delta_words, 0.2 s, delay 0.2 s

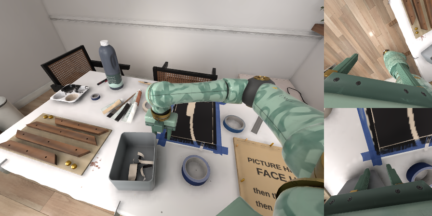R 0 457 315, 2 100 -2, 97 -2 -25, 47. L -510 179 -49, 0 100 0, 88 0 48, 110. Base. Head -29 44. Camera 1270, 0 69 72, 100 0 0

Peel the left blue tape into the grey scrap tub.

R down 5 away 1 tipaway 0 L right 0 B500500500
